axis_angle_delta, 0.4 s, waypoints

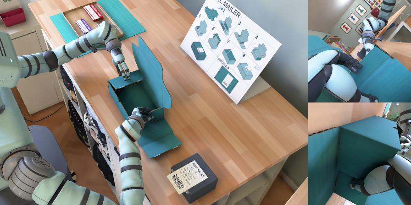R 548 -98 41, 86 -2 -52, 1 100 -2, 0, tips 15 35 104, 17 44 104, 4 43 105. L 537 109 82, -2 -52 -86, 4 85 -52, 60, tips 12 -3 104, 18 -76 106, 3 -75 105. Base. Camera 145 -790 1108, 32 54 -78, 86 -51 0

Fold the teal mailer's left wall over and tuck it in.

right position: 0.1 0.0 -0.3; rotation: 0.04 -0.99 0.15 1.5; thumb: 0.4 3.2 -1.9; index: -0.2 -2.0 -1.0; middle: 0.0 -1.3 -0.9
left position: 0.3 -1.0 -1.1; rotation: 0.97 -0.23 0.09 17.0; gripper: 5.4; thumb: 0.0 -0.4 0.0; index: 0.0 0.2 0.0; middle: 0.0 0.2 0.0
